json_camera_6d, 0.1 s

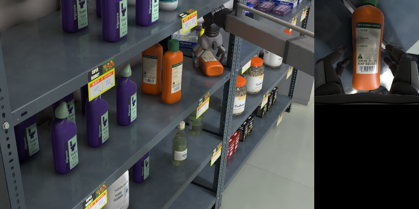R 214 -190 1919, -1 63 77, 96 -21 19, 91, tips 19 -54 147, 18 53 147, -18 54 147, -18 -53 147. Camera 1617, 3 -87 -49
{"arm": {"position": [0.214, -0.190, 1.919], "rotation": [-0.283, -0.745, 0.604, 0.959, -0.211, 0.188], "gripper": 0.091, "thumb": [0.019, -0.054, 0.147], "index": [0.018, 0.053, 0.147], "middle": [-0.018, 0.054, 0.147], "ring": [-0.018, -0.053, 0.147]}}

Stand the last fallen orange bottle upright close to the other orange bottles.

{"arm": {"position": [0.214, -0.185, 1.925], "rotation": [-0.238, -0.702, 0.672, 0.971, -0.157, 0.180], "gripper": 0.091, "thumb": [0.019, -0.054, 0.147], "index": [0.018, 0.054, 0.147], "middle": [-0.018, 0.054, 0.147], "ring": [-0.018, -0.054, 0.147]}}
